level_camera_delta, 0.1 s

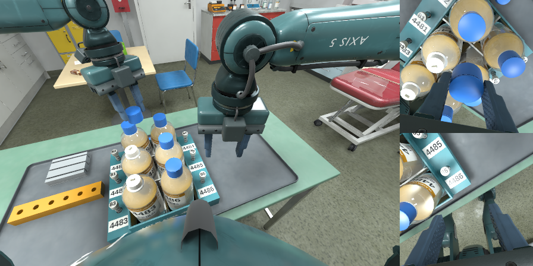R 52 264 211, 0 100 0, 100 0 1, 56. L -174 244 324, 11 99 -8, 64 -1 77, 39. Base. Head 0 45. Camera 529, 0 71 71, 100 0 0

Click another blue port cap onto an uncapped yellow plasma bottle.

R500500500500500500500 L491506453499500500491 B500500500
